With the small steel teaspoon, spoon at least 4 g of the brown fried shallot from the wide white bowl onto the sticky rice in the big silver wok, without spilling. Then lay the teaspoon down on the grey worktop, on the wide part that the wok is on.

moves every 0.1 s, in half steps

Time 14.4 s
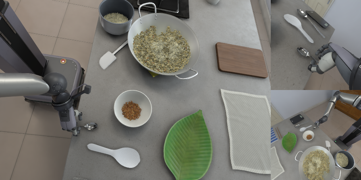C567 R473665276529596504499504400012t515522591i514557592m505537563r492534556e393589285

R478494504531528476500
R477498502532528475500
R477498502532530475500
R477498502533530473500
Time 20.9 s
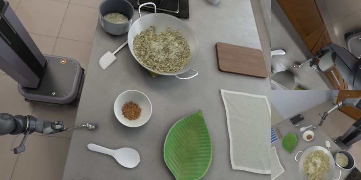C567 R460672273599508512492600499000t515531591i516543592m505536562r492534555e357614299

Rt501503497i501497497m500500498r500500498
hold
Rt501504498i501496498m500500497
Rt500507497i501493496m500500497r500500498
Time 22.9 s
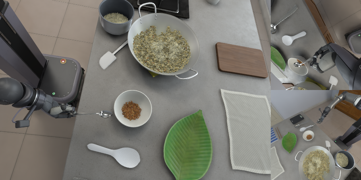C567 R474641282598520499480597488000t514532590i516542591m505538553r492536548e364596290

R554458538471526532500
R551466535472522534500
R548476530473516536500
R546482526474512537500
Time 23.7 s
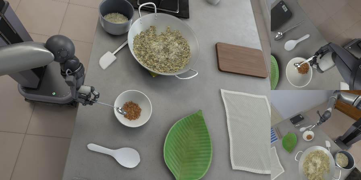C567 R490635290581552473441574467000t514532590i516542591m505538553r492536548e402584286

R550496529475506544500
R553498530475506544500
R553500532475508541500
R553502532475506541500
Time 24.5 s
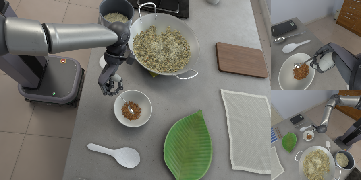C567 R506637298549572451414529458000t514532590i516542591m505538553r492536548e440577307

R515502513
hold
hold
hold
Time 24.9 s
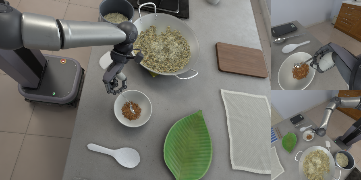C567 R508637300544573448412524458000t514532590i516542591m505538553r492536548e443578311

hold
hold
R499496503
R496496502
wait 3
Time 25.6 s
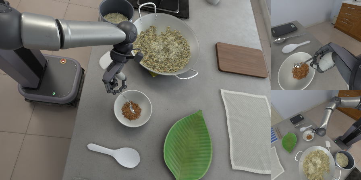C567 R507637300544573448412524458000t514532590i516542591m505538553r492536548e443578311

hold
R486508520488508512500
R473522536477514522500e539514548
R467540543473518527500t503515492i503486489r500501499e546520562
R474550537476516523500e546522567
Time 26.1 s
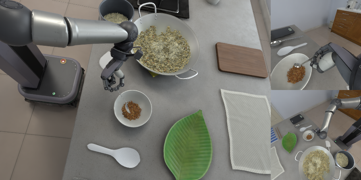C567 R505639302537572442409515461000t514532590i516542591m505538553r492536547e447580316

R494550528487516511500e539526561
R516542523497516499500e534524561
R539530525505518487500
R552522528506518481500
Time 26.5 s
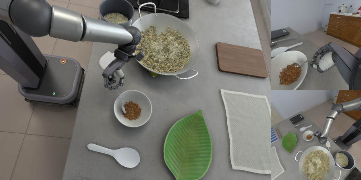C567 R504647306527570433405507469000t514532590i516542591m505538553r492537547e453584326

R557514530506514475500
R553508527506512471500
R541506520508510458500
R529504513516510446500
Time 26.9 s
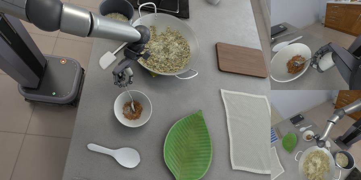C567 R514650311532568434405524478000t514532590i516542591m505538553r492537547e456588334

R512506505518508438500
R498504501523506433500
R491506500524504430500
R487506500527504429500
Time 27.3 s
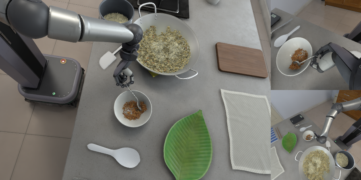C567 R516651311553559439419557486000t514532590i516542591m505538553r492537547e451582321

R487508502531506431500
R489506501532510433500
R488502503529510432500
R484500503524512430500
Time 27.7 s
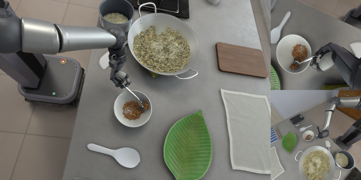C567 R515652311570545445447585501000t514532590i516542591m505538553r492537547e441579308

R482500504518512427500
R483498506512512425500
R487496504510510429500
R489488501505506433500
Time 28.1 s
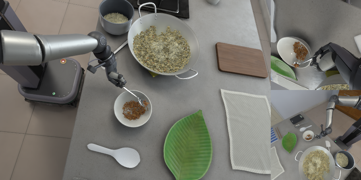C567 R513651311580519443485598511000t514532590i516542591m505538553r492537547e432582300

R489480496499504447500
R488474495493502459500
R491480495
R495486498494500487500
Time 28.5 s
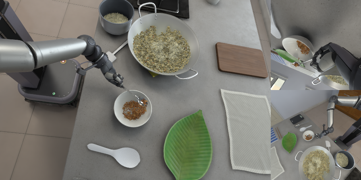C567 R511647310581498441510599510000t514532590i516542591m505538553r492537547e428585296

hold
hold
hold
hold
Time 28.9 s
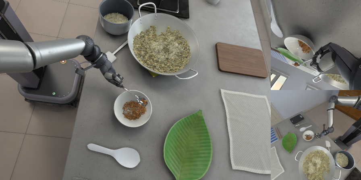C567 R511647310581496441512599509000t514532590i516542591m505538553r492537547e428585296

hold
hold
R503490514498496501500
R506480526497490504500
R513464540496484506500
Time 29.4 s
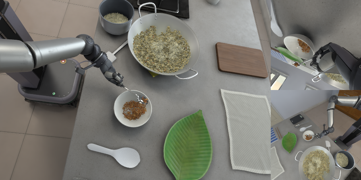C567 R512646312582496443511599508000t514532590i516542591m505538553r492537547e428584296

R518454551495478507500
R520450559495476507500
R522450563493474508500
R526458567493472508500e515482513
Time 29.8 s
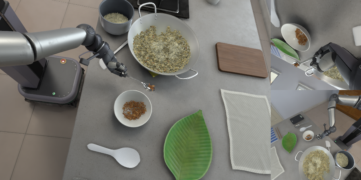C567 R514640319588498452507600507000t514532590i516542591m505538553r492537547e429580298

R530468574493470508500
R532478580495468507500
R536482583495468507500
R539486584495466507500
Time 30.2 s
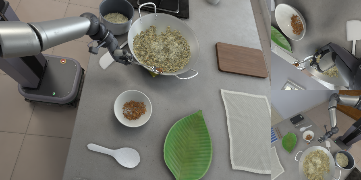C567 R520635331594500467501600504000t514532590i516542591m505538553r492537547e434578301

R540484581494466510500
R537486575489468519500
R535486567484470530500
R534488561476472543500
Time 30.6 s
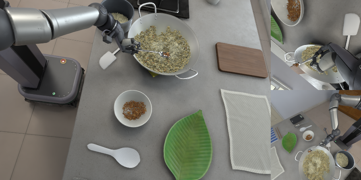C567 R527633345599508486491600498000t514532590i516542591m505538553r492537547e440574308

R534486557470472553500
R534486548465472555500
R531486541460470555500
R524488526455468549500
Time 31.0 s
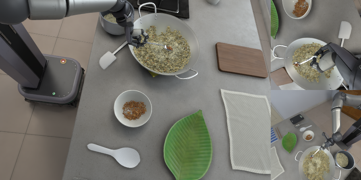C567 R532632353595532496468593480000t514532590i516542591m505538553r492537547e447567320

R518490514450466544500
R515490504448466539500
R515490499445466538500
R516490501444464536500
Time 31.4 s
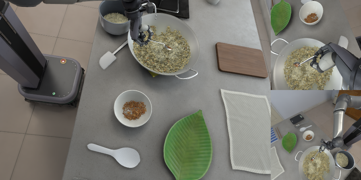C567 R535631355585553501454573449000t514532590i516542591m505538553r492537547e452566331

R518492505443464534500
R519494506443464534500
R519494511447464533500
R516492510455470531500
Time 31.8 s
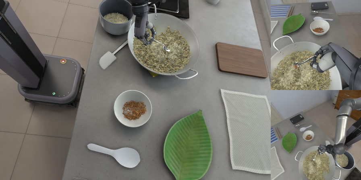C567 R538631355571571497457540419000t514532590i516542591m505538553r492537547e456568343

R513488509463476525500
R508484503476484519500
R499476494484494512500
R481460471494508505500
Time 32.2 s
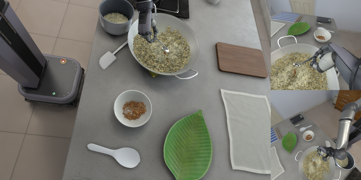C567 R540629356562578491462520410000t514532590i516542591m505538553r492537547e458570349

R463444447497524499500
R445436424499536494500
R436440411500542491500
R431458400500546491500
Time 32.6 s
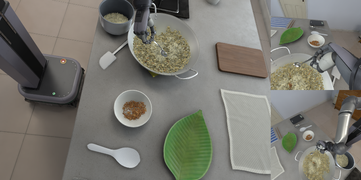C567 R533620345561577481449520416000t514532590i516542591m505538553r492537547e454563342

R429480392498546492500
R428498388496546493500
R429508388496546493500
R433526390496544493500
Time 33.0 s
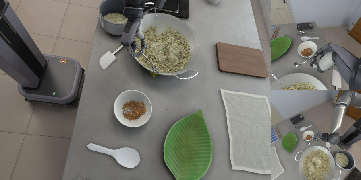C567 R522618326558574465430522432000t514532590i516542591m505538553r492537547e449559331

R437544395497542495500
R442568399496540495500
R446582404496536495500
R455582417496530497500
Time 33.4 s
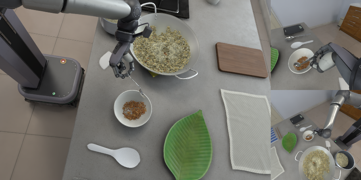C567 R513626311551572453419523447000t514532590i516542591m505538553r492537547e447562322

R463570433496524497500
R475544459497516499500
Rt504514492i503485488
hold
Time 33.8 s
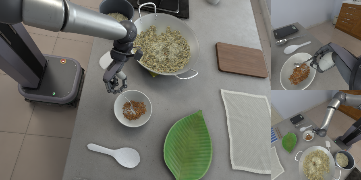C567 R508636300546570445413524457000t514532590i516542591m505538553r492537547e446567319

R498500501
hold
hold
hold
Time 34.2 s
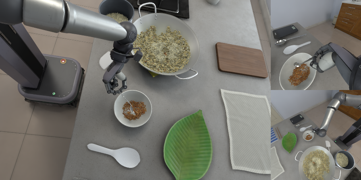C567 R508637299545570445412523458000t515532590i516542591m505538553r492537547e446567319

hold
hold
hold
hold
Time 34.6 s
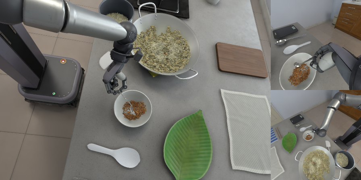C567 R508637299545570445412523458000t515532590i516542591m505538553r492537547e446567319

hold
hold
hold
hold
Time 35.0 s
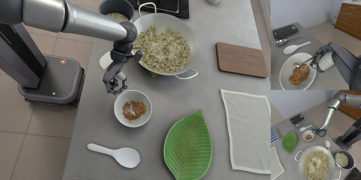C567 R508637299545570445412523458000t515532590i516542591m505538553r492537547e446567319

hold
hold
hold
hold
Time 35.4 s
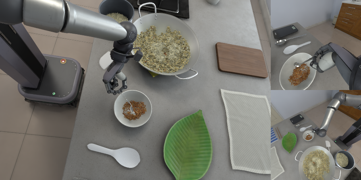C567 R508637299545570445412523458000t515532590i516542591m505538553r492537547e446567319

hold
hold
hold
hold
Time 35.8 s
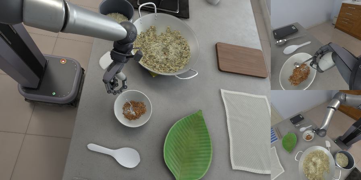C567 R508637299545570445412523458000t515532590i516542591m505538553r492537547e446567319

hold
hold
hold
hold
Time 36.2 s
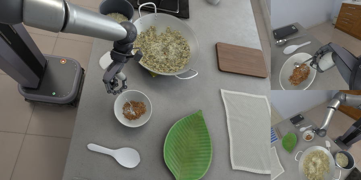C567 R508637299545570445412523458000t515532590i516542591m505538553r492537547e446567319

hold
hold
hold
hold
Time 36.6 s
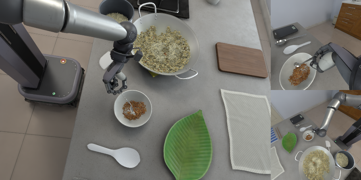C567 R508637299545570445412523458000t515532590i516542591m505538553r492537547e446567319

hold
hold
hold
hold
